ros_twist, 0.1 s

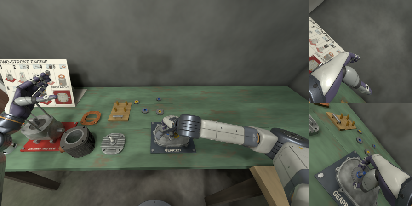R 440 -71 41, 1 0 -100, 95 33 1, 50, tips 15 13 124, 23 78 125, 7 79 125, -11 43 56, -22 42 51. L 486 399 299, 61 -78 11, -73 -61 -31, 96, tips 15 12 123, 21 -106 124, 4 -106 125, -13 -107 122, -28 -104 102. Base. Camera 132 -1 554, 71 -1 -70, -1 -100 0

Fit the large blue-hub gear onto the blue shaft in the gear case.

right_twist: {linear: {x: 0.000, y: 0.000, z: 0.000}, angular: {x: 0.00, y: 0.00, z: 0.00}}
right_gripper: {position: 0.037}
right_thumb: {thumb_x: 0.000, thumb_y: -0.065, thumb_z: 0.005}
right_index: {index_x: 0.000, index_y: 0.030, index_z: 0.000}
right_middle: {middle_x: 0.000, middle_y: 0.035, middle_z: 0.005}
right_ring: {ring_x: 0.000, ring_y: 0.000, ring_z: 0.000}
right_little: {little_x: 0.000, little_y: 0.000, little_z: 0.000}
left_twist: {linear: {x: 0.000, y: 0.000, z: 0.000}, angular: {x: 0.00, y: 0.00, z: 0.00}}
left_gripper: {position: 0.096}
left_thumb: {thumb_x: 0.000, thumb_y: 0.000, thumb_z: 0.000}
left_index: {index_x: 0.000, index_y: 0.000, index_z: 0.000}
left_middle: {middle_x: 0.000, middle_y: 0.000, middle_z: 0.000}
left_ring: {ring_x: 0.000, ring_y: 0.000, ring_z: 0.000}
left_little: {little_x: 0.000, little_y: 0.000, little_z: 0.000}
cmd_vel: {linear: {x: 0.000, y: 0.000}, angular: {z: 0.00}}
